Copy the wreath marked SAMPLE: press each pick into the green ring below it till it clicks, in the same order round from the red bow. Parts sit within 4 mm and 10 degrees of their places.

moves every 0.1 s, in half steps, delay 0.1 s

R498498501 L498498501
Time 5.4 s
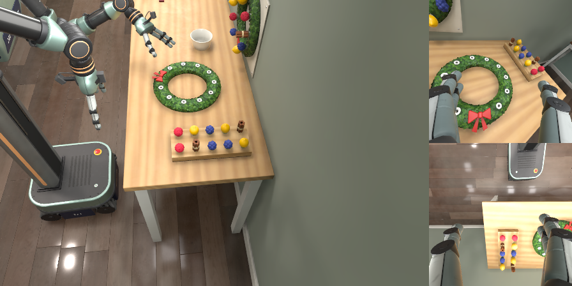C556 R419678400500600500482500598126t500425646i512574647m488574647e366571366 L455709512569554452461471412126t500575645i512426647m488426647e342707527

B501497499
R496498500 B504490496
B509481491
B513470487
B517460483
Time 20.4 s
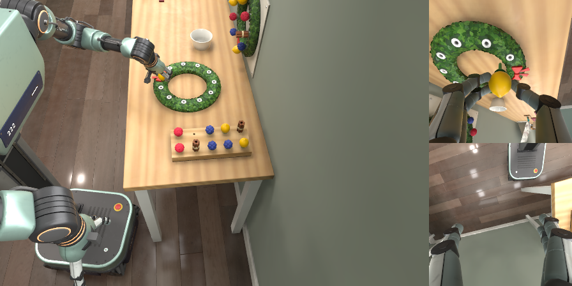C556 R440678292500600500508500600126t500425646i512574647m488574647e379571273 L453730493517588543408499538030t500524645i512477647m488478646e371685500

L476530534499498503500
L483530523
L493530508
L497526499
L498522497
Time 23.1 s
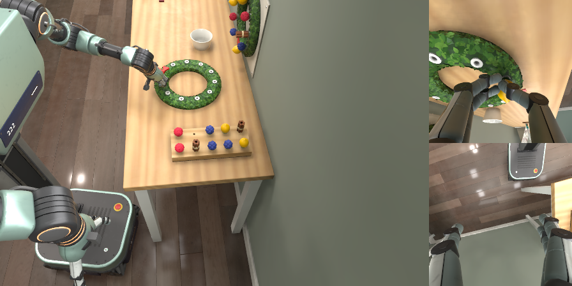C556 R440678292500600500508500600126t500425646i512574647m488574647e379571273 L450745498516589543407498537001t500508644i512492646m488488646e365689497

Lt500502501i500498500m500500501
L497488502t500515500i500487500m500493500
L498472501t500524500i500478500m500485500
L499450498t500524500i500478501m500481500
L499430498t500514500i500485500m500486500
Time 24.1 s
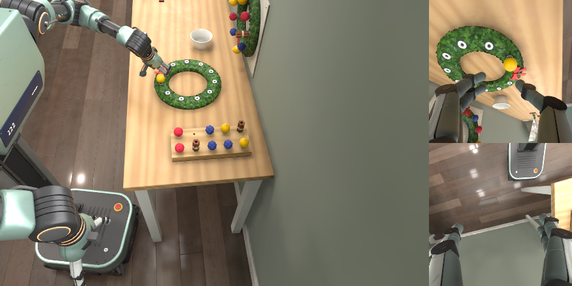C556 R439678292500600500508500600126t500425646i512574647m488574647e379571273 L453723493521589541413498549050t500534646i512467647m488467647e373671510

L548496431500538500500
L548502431499540498500
L547504429501540497500
L546504430501540497500
L547506429502540499500
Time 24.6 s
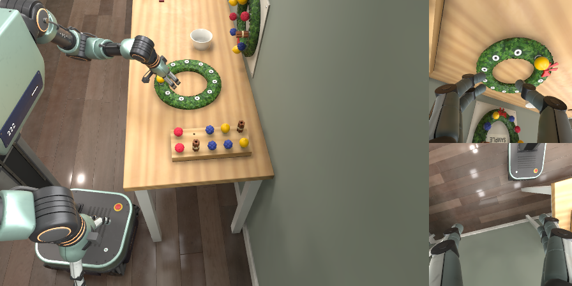C556 R440678292500600500508500600126t500425646i512574647m488574647e379571273 L466721476534589531434499575050t500534646i512467647m488467647e377697486

L548508431500540500500
L548510431499540498500
L549512433499540498500
L548514434499538498500
L547514432499538498500
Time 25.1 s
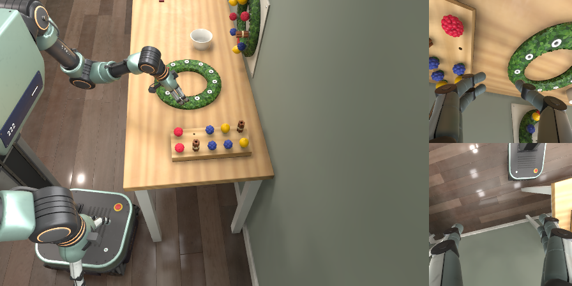C556 R440678292500600500508500600126t500425646i512574647m488574647e379571273 L479724457543589517464499593050t500534646i512467647m488467647e385707463

L547516432499538498500
L544516436499534498500
L541516442499526498500
L533512453499514498500
L524510466500506500500
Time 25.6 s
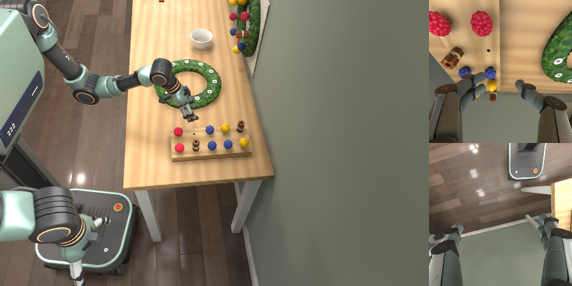C556 R440678292500600500508500600126t500425646i512574647m488574647e379571273 L493729438547588502496500600050t500534646i512467647m488467647e393709444

L511504482
L501500495
hold
L498498501
hold
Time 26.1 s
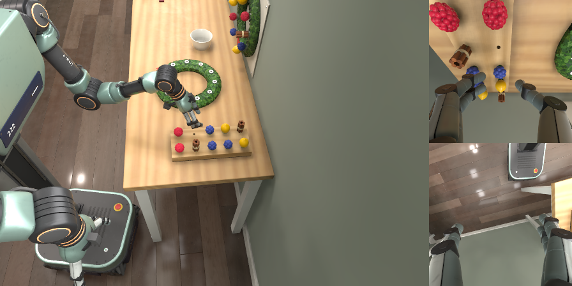C556 R440678292500600500508500600126t500425646i512574647m488574647e379571273 L495730435547589502497500600050t500534646i512467647m488467647e395708441

hold
L514506501
L533516502
L549528505499502498500
L553540504
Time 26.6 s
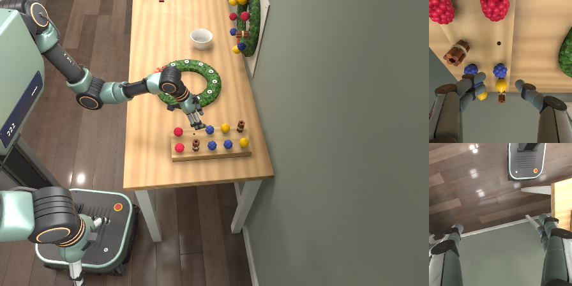C556 R439678292500600500508500600126t500425646i512574647m488574647e379571273 L500733435547588501497500600050t500534646i512467647m488467647e397707441

L541552504
L522554502
L507544501
L500530500
L497516502
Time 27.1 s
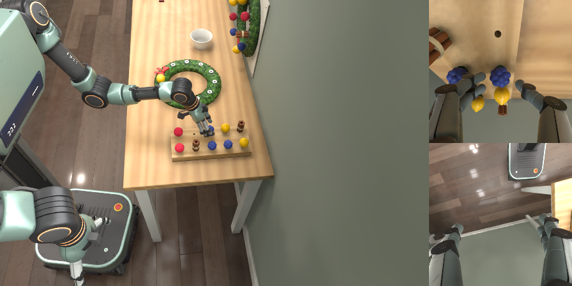C556 R440678292500600500508500600126t500425646i512574647m488574647e379571273 L508745435547588501498500600050t500534646i512467647m488467647e402705441

L497506502
hold
hold
Lt500495500i500505500m500505500
L498500501
Lt500495500i500505500m500505500
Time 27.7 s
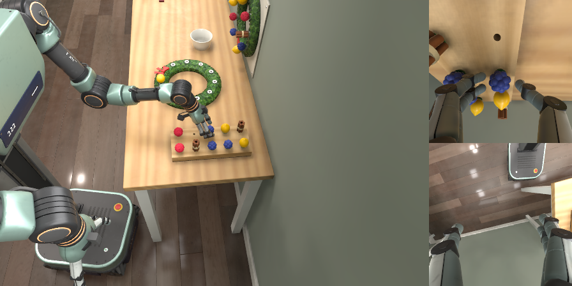C556 R440678292500600500508500600126t500425646i512574647m488574647e379571273 L508747435547588501498500600046t500532646i512469647m488469647e402706441

Lt500495500i500505500m500505500
Lt500495500i500505500m500505500
Lt500495500i500505500m500505500
Lt500495500i500505500m500505500
L498496501t500499500i500500499m500505500
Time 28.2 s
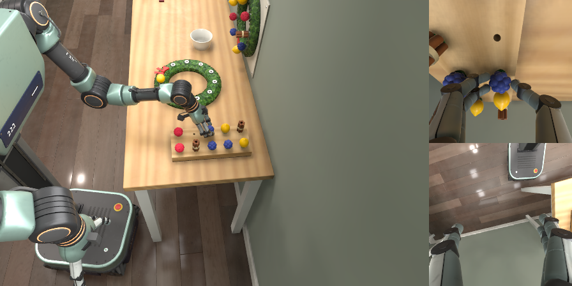C556 R440678292500600500508500600126t500425646i512574647m488574647e379571273 L508747435547588501498500600033t500526646i512475647m488476647e402706441

L498488501t500494498i500504499m500504499
L498476501t500482493i500513496m500512496
L498462501t500472488i500521493m500520492
L498454501t500470486i500524491m500523491
L498458501
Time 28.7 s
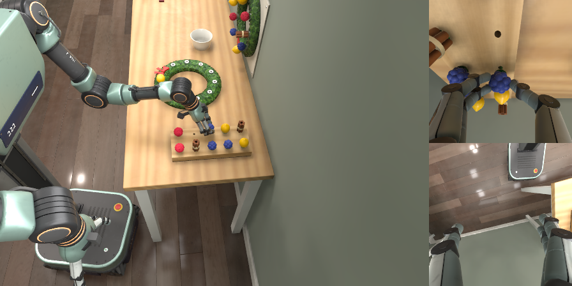C556 R440678292500600500508500600126t500425646i512574647m488574647e379571273 L508742435547588501498500600029t500523645i512476646m488478647e403705441

L498466501t500472487
L498482501
L498492501
hold
hold
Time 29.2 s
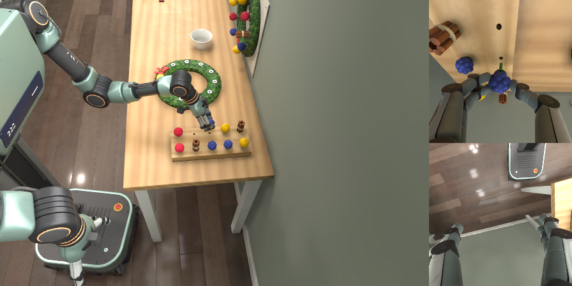C556 R440678292500600500508500600126t500425646i512574647m488574647e379571273 L508736435547588501498500600028t500522645i512476646m488478647e404705441

L498482501
L497466502
L494444506500496500500
L485434513500490500500
L465436531500480500500
L441452550500472500500
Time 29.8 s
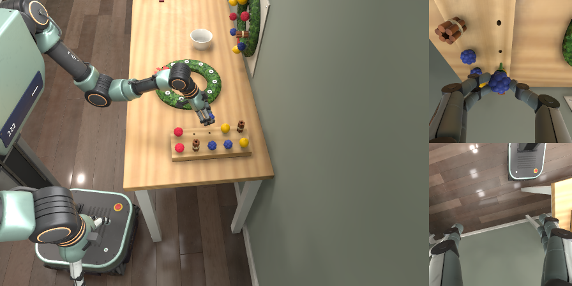C556 R440678292500600500508500600126t500425646i512574647m488574647e379571273 L507726436547588502494500600028t500522645i512476646m488478647e405704441

L425470566500466500500
L420488571500466500500
L417498573501464502500
L417502573501464502500
L419504572500464500500
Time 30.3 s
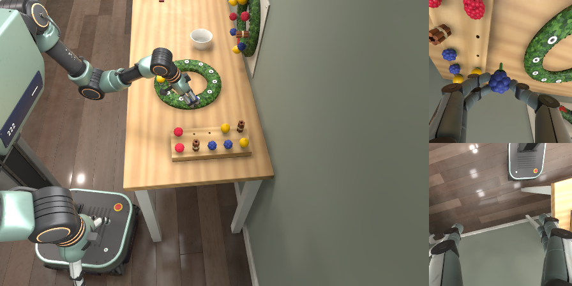C556 R439678292500600500508500600126t500425646i512574647m488574647e379571273 L487719454544588517463500593028t500522645i512476646m488478647e391707458

L419508572500464500500
L419512572498464501500
L420514571499466503500
L432512562501474502500
L444512550500482500500
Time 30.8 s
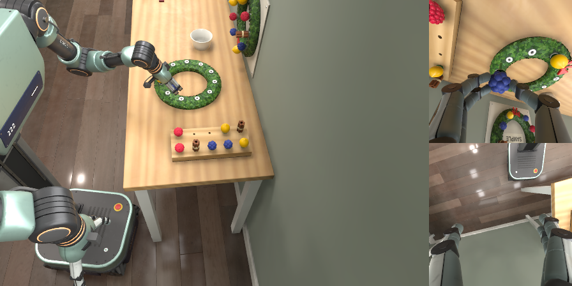C556 R439678292500600500508500600126t500425646i512574647m488574647e379571273 L468722471537588529439500579028t500522645i512476646m488478647e377701480

L458510535500490500500
L470506524
L484502512
hold
hold
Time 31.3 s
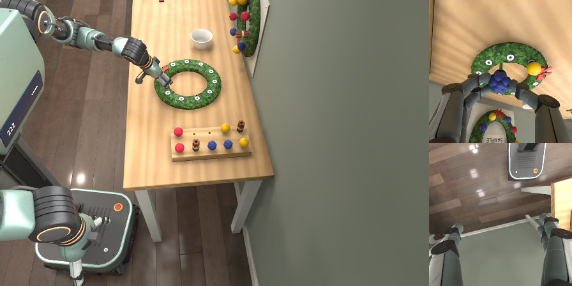C556 R439678292500600500508500600126t500425646i512574647m488574647e379571273 L458724480535588532432500573028t500522645i512476646m488478647e369687499

hold
hold
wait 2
L498506517499498498500
L499518535498498497500
L498534549497498495500t500473488m500524490
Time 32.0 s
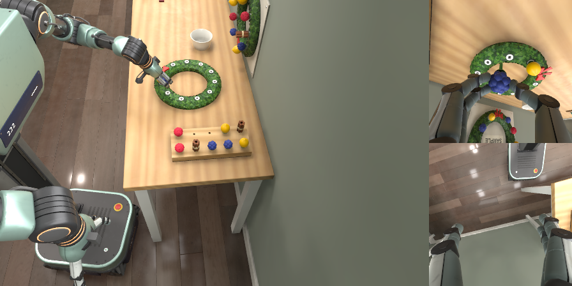C556 R440678292500600500508500600126t500425646i512574647m488574647e379571273 L458725482535588532432500573028t500522645i512476646m488478647e369685500

L498544549
L498546533498500497500
L498542513
L497534502
L497528499
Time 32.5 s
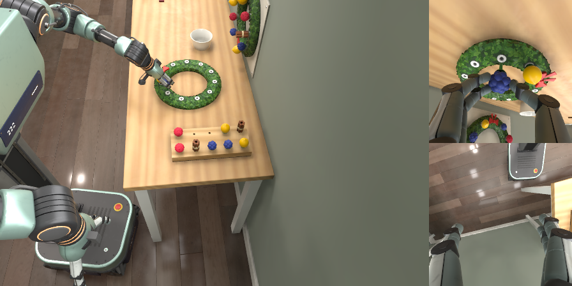C556 R440678292500600500508500600126t500425646i512574647m488574647e379571273 L458737490537588531431504572028t500523645i512476646m488478646e366676507

L499524498
L499522498
L498512501
hold
hold
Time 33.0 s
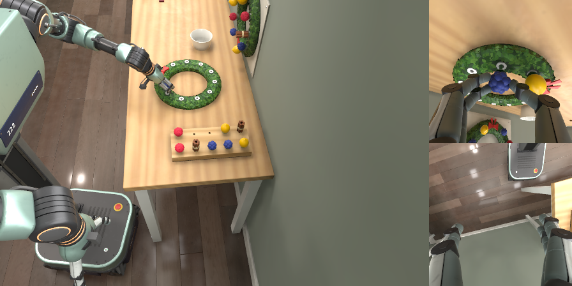C556 R440678292500600500508500600126t500425646i512574647m488574647e379571273 L459742490537587531431504573028t500523645i512476646m488478646e363683501

L497498499
L497500499
L497512499
L497526499
L497528499
L499520498
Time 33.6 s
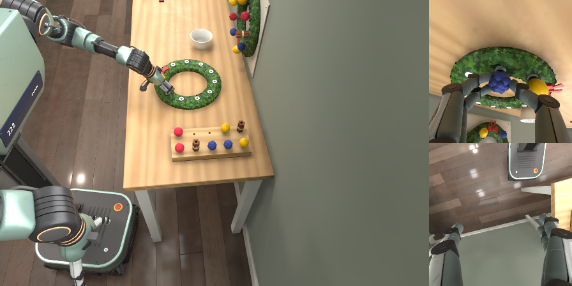C556 R440678292500600500508500600126t500425646i512574647m488574647e379571273 L459746490538587531431503573028t500523645i512476646m488478646e362687498

L497514499
L497516499
hold
Lt500471487i500523492m500522492
hold
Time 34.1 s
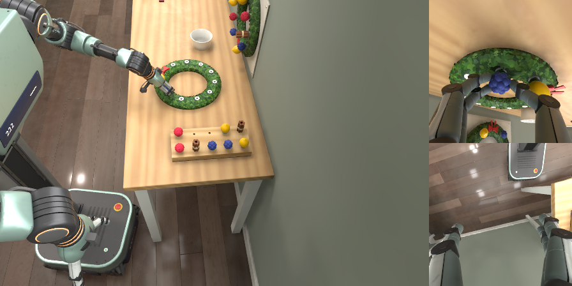C556 R439678292500600500508500600126t500425646i512574647m488574647e380571273 L459747490538587532431503573028t500523645i512477646m488478646e362688497

hold
L497506499
L497498499
L497494499
L497492499
hold
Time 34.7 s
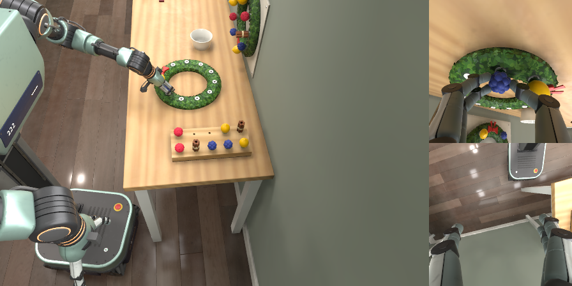C556 R440678292500600500508500600126t500425646i512574647m488574647e379571273 L459747490537587531431503573028t500523645i512476646m488478646e362687498

L496492498
hold
hold
hold
L497498499t500478491i500518494m500517494
L497502499t500492498i500506499m500506499
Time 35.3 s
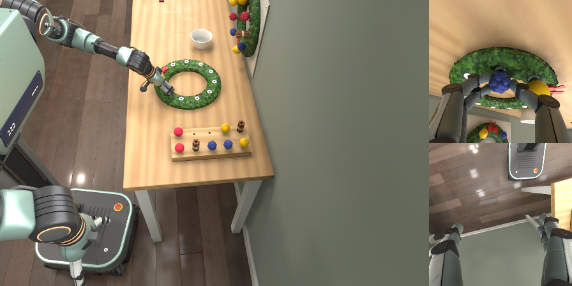C556 R440678292500600500508500600126t500425646i512574647m488574647e379571273 L458746490537588531431504573028t500523645i512476646m488478646e362687499

L497502499t500501500i500499500m500499500
Lt500502500i500498500m500498500
Lt500503500i500497500m500497500
L498496501t500503500i500496500m500496500
L498482501t500509500i500493500m500491500
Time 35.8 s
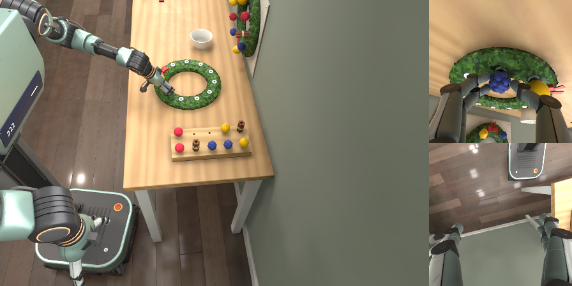C556 R439678292500600500508500600126t500425646i512574647m488574647e379571273 L458746490537587531431504573034t500526645i512474647m488475647e362687498

L497464499t500507500m500493500
L498442501
L501424497
L513410490500506500500
L526408481500514500500
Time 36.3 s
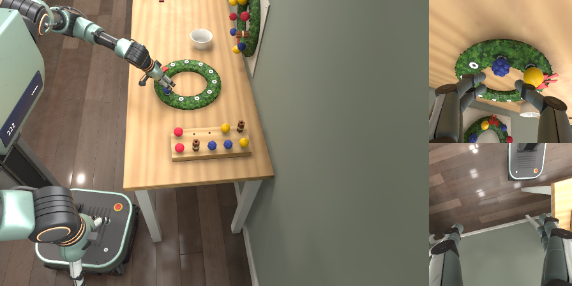C556 R439678292500600500508500600126t500425646i512574647m488574647e379571273 L459736490538587531431504573049t500533645i512467647m488468647e366676507

L540432473502518499500
L547468466502518499500
L552490459502518499500
L563494453503522498500
L578498442502526496500
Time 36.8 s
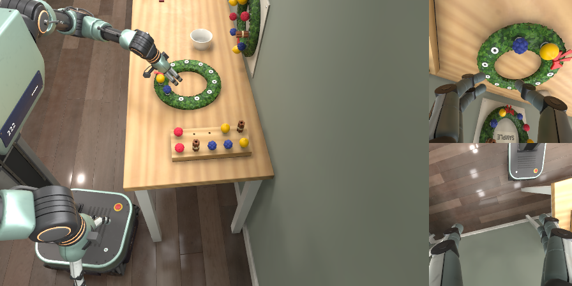C556 R440678292500600500508500600126t500425646i512574647m488574647e379571273 L471722481542587526444503583049t500533645i512467647m488467647e377689497

L589502433502530496500
L589504431504532495500
L589504433504532495500
L590506435504530495500
L586510437502530496500
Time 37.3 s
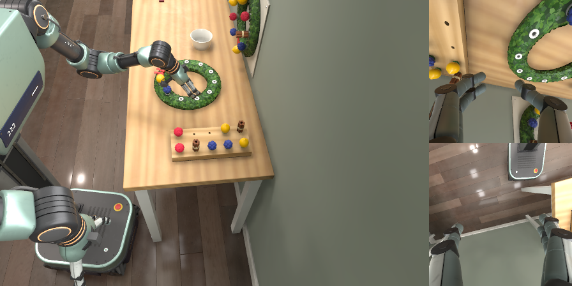C556 R440678292500600500508500600126t500425646i512574647m488574647e379571273 L492723466550585516466502594049t500533645i512467647m488467647e391703472

L586512437502530496500
L586514437501530495500
L584516438501528495500
L577516445502524496500
L566514453501516497500
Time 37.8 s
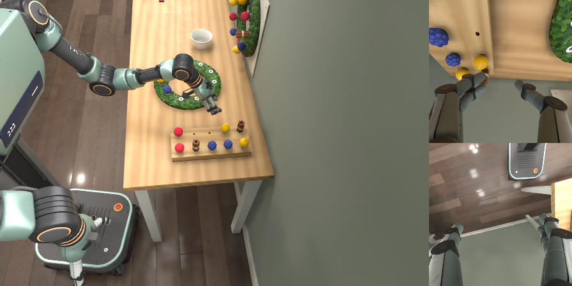C556 R440678292500600500508500600126t500425646i512574647m488574647e379571273 L516727449555584504492501600049t500533645i512467647m488467647e408702452

L549512465499510498500
L532508479
L517502490
hold
L498498501
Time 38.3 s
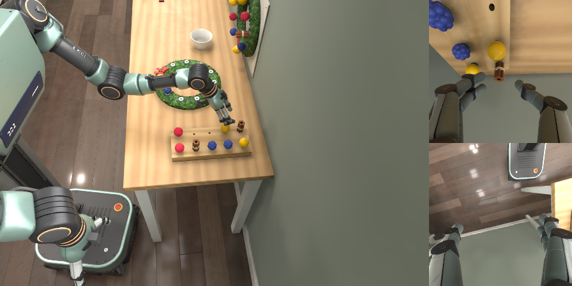C556 R440678292500600500508500600126t500425646i512574647m488574647e379571272 L528730440555583499501500600049t500533645i512467647m488467647e418696444

hold
hold
L514506501t500499500i500502500m500502499
L532516500t500496500i500505500m500505499
L546530499t500499500i500501500m500501500
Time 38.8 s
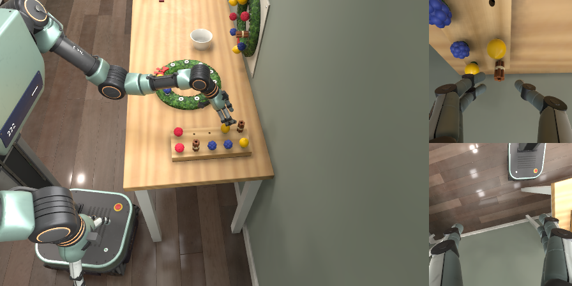C556 R439678292500600500508500600126t500425646i512574647m488574647e379571272 L531731440555583499500501600046t500532645i512468647m488469646e420695444

L551544501503500501500t500494499i500505499m500505499
L537552500t500498500i500502500m500502500
L521554500t500494499i500505499m500504499
L505546501t500501501i500500501m500499501
L499530503t500501501m500499501
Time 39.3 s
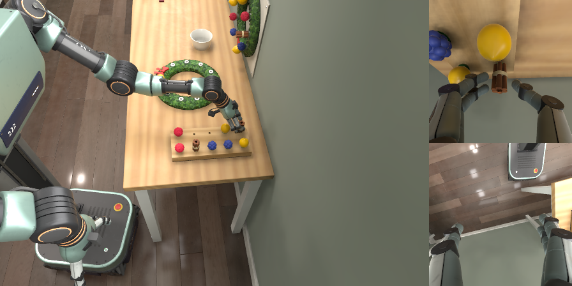C556 R440678292500600500508500600126t500425646i512574647m488574647e379571272 L540744440555584500500499600037t500527645i512473646m488473646e428687442

L497514502m500499501
hold
Li500501500
hold
Lt500495500i500505500m500505500
L497500502i500506500
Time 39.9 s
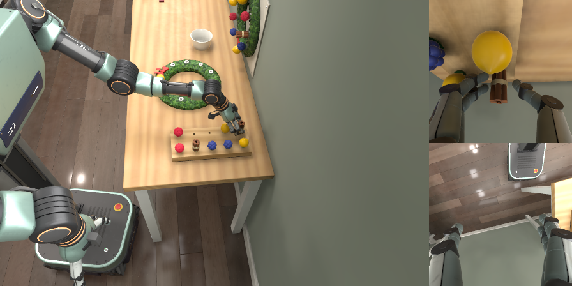C556 R440678292500600500508500600126t500425646i512574647m488574647e379571272 L540747440555583500500499600038t500528646i512473647m488473647e429687442

Lt500495500i500506500m500505500
Lt500495500i500506500m500505500
L498498501t500495500i500506500m500505500
Lt500495500i500506500m500505500
Lt500495500i500506500m500506500
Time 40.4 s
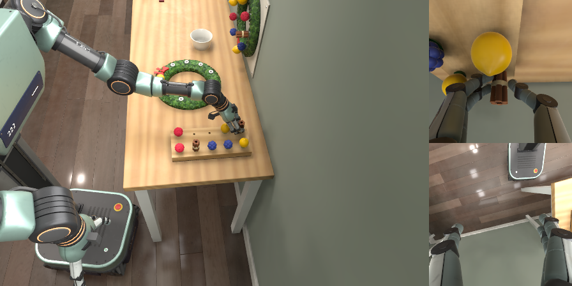C556 R440678292500600500508500600126t500425646i512574647m488574647e379571272 L540747440555583500500499600023t500521646i512481647m488480647e429687442

Lt500495498i500505498m500504498
L496496500t500484493i500513495m500512495
L497488502t500474487i500520491m500520492
L498476501t500471485i500523490m500522491
L498462501
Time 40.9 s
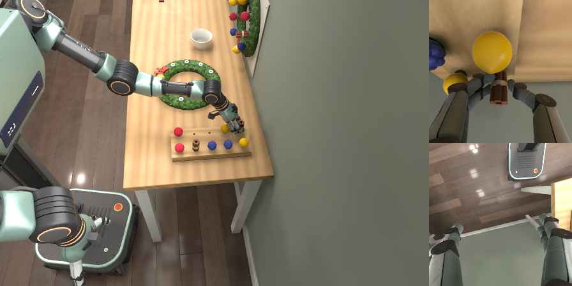C556 R440678292500600500508500600126t500425646i512574647m488574647e379571272 L540746440555583500500499600019t500518645i512483647m488482646e428687442

L497454502i500523490m500522491
L497456502
L498466501
L498480501t500475488i500521491m500521492
Lt500481492i500517493m500516494
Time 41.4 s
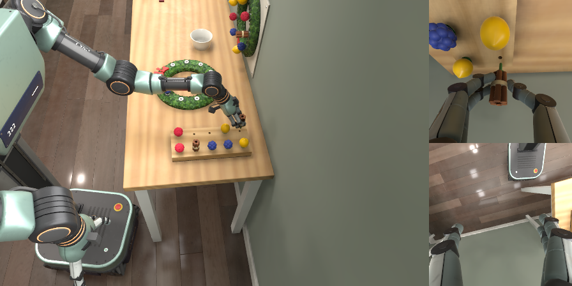C556 R440678292500600500508500600126t500425646i512574647m488574647e379571272 L540736440555583500500499600018t500518645i512483647m488482646e428688442

hold
hold
L496482500
L496464500
L490444503
L482434508500496500500
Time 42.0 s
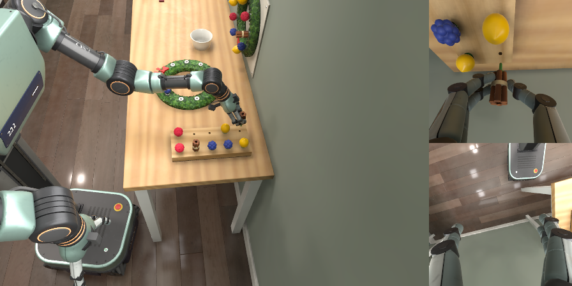C556 R440678292500600500508500600126t500425646i512574647m488574647e379571272 L539730440555583500500499600019t500518645i512483647m488482646e427688443

L455438519498492501500
L430450531498488501500t500478490i500519492m500518493
L410472540500486500500t500475488i500521491m500521492
L398486544500484500500t500473486i500523489m500523490
L397496545500484500500
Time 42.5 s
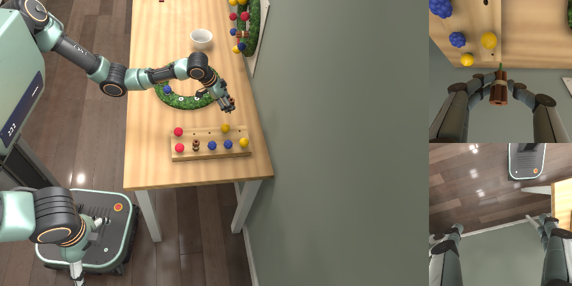C556 R440678292500600500508500600126t500425646i512574647m488574647e379571272 L524719446555583505491500600018t500518645i512483647m488482646e419696447

L399498546500482500500
L398502544501482502500i500523490
L397506545499484503500
L398508544498484501500
L397512545500484500500
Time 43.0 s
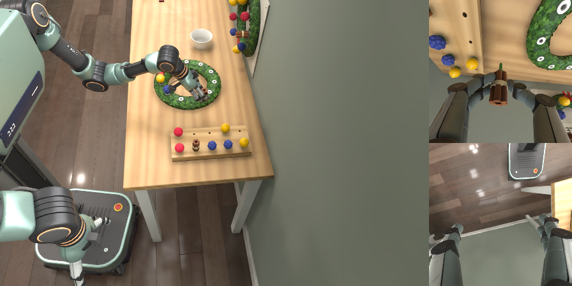C556 R440678292500600500508500600126t500425646i512574647m488574647e379571273 L495720459553583514475500597018t500518644i512483646m488482646e393705464

L397514545500484500500
L403514544500484500500
L416512539498488501500
L430512531499492503500t500478490i500519492m500518493
L448510522t500480492i500518493
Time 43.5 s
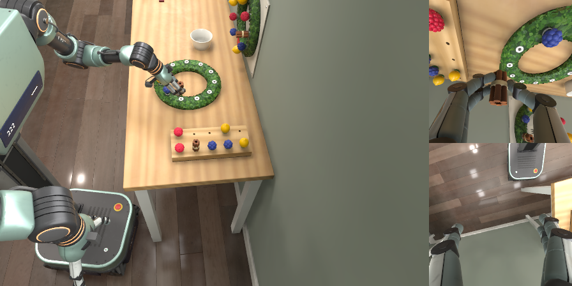C556 R439678292500600500508500600126t500425646i512574647m488574647e379571273 L474723468552583519465500594018t500518644i512483646m488482646e375699483

L466506513t500481492i500517493m500516494
L483502507500500500500
L492500502
hold
hold
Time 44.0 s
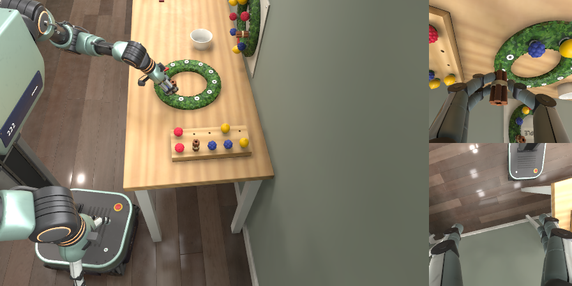C556 R440678292500600500508500600126t500425646i512574647m488574647e379571273 L468725471551584520464500593019t500518645i512483647m488482646e368691494

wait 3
L507506517498500501500
L519516533496500505500
L528528549493500508500
L529540550493500508500
L521546537496500505500
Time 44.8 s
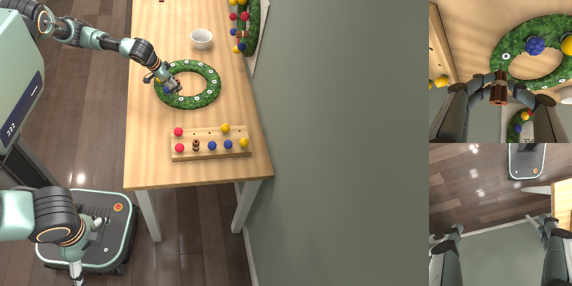C556 R440678292500600500508500600126t500425646i512574647m488574647e379571273 L473731480547587517464502593019t500518645i512483647m488482646e372686499

L509544516t500478490i500519492m500518493
L500536504t500475489i500521491m500521492
L496528500t500481492i500517493m500516494
L497524499
L498524501
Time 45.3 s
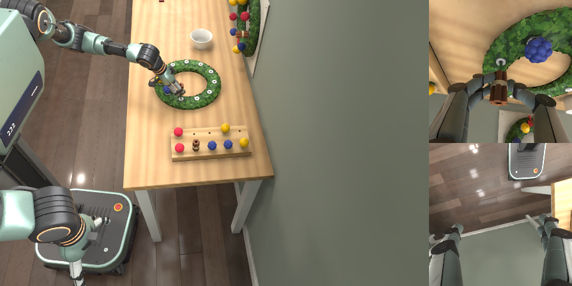C556 R439678292500600500508500600126t500425646i512574647m488574647e379571273 L474740482546587516464502593018t500518645i512483647m488482646e371691495

L498514501
hold
hold
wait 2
L498512501
L500526500
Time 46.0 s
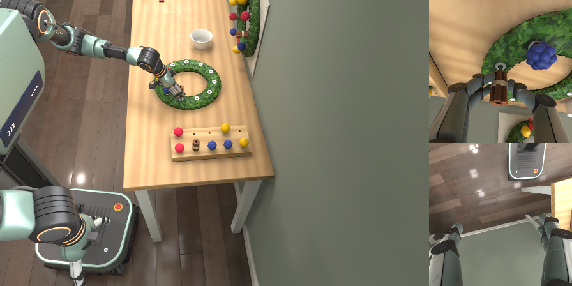C556 R439678292500600500508500600126t500425646i512574647m488574647e379571273 L474742482546587516464502593018t500518645i512483647m488482646e370692493

L500530500
L498520501
L497516502t500479491i500518493m500517493
L498518501t500477489i500520491m500519492
Lt500474487i500522490m500521491
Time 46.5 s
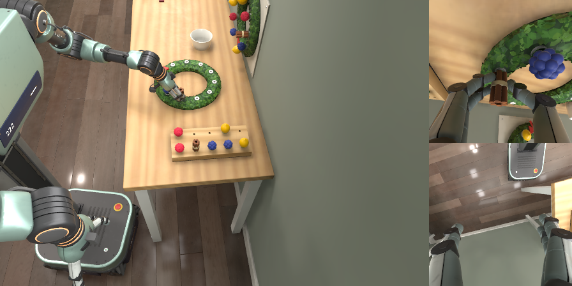C556 R439678291500600500508500600126t500425646i512574647m488574647e379571273 L474746482547587516464502593018t500518645i512484646m488482646e369695490

R502498503 L499516503t500473487i500523490m500522491
Lt500472486i500522490
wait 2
L499508503
L499500503
L499494503
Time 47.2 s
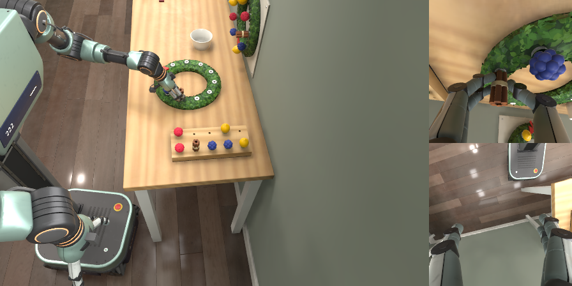C556 R439678291500600500508500600126t500425646i512574647m488574647e379571273 L474747482547587516464502593018t500518644i512484646m488482646e369695490

L498492501
L498492501
hold
hold
hold
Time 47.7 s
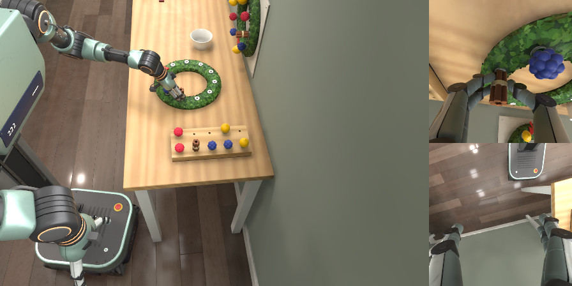C556 R440678292500600500508500600126t500425646i512574647m488574647e379571273 L474746482546587516464502593018t500518644i512484646m488482646e370694491

hold
L498500501t500479490i500517493m500517493
L498502501t500493497i500506498m500506498
Lt500501500i500499500m500499500
Lt500502500i500498500m500498500
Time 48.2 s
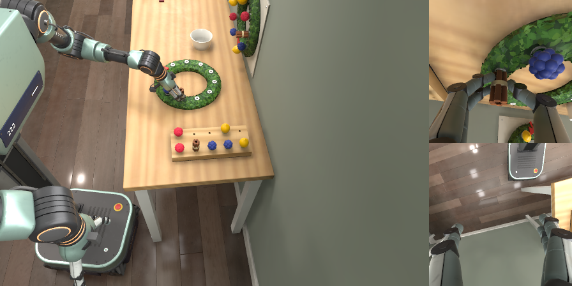C556 R440678292500600500508500600126t500425646i512574647m488574647e379571273 L474746482547587516464502593020t500519645i512483646m488481646e370694491

Lt500503500i500497500m500497500
L498496501t500504500i500497500m500497500
L497482499t500512501i500486500m500488500
L497462499t500511501i500485500
L497440499i500490500
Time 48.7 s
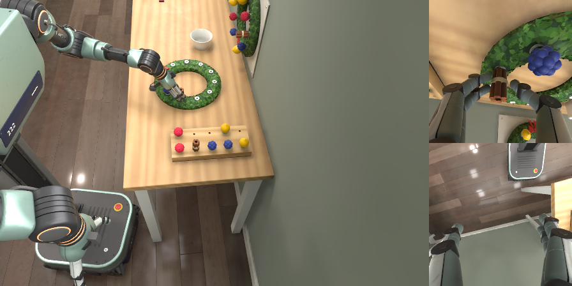C556 R440678292500600500508500600126t500425646i512574647m488574647e379571273 L474743482547587516464502593042t500530645i512470647m488471646e370692493

L498422497500504500500t500504500
L497410486500516500500
L496414472500530500500
L492440454500538500500
L489468437500540500500
